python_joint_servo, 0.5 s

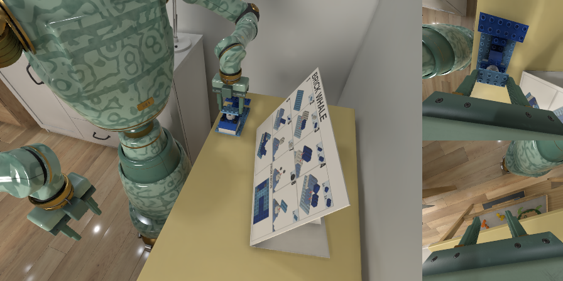R joints 61 73 -75 128 -141 97 6, 347 -314 129, 1 -1 -100, -34 94 -1, 55. L joints 26 56 -50 136 90 -119 39, 292 237 88, 0 0 -100, 91 42 0, 63. Torso joints 339. Base. Camera 741 -243 646, -52 43 -74, 70 71 -7
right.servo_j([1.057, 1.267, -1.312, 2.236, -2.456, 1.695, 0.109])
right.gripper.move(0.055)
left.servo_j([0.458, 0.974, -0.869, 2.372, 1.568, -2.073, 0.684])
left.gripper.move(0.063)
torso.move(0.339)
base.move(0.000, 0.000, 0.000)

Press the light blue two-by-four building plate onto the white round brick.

left.servo_j([0.433, 0.973, -0.867, 2.357, 1.529, -2.045, 0.664])
left.gripper.move(0.053)
